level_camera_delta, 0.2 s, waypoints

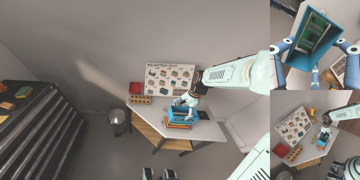R 309 510 314, 0 100 0, 6 0 100, 93, tips 0 -63 147, 44 26 146, -43 26 147. Base. Camera 682, 0 72 69, 100 0 0

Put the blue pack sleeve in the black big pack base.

R500505500500501500485t500512501i498491499m503491500 B500500500
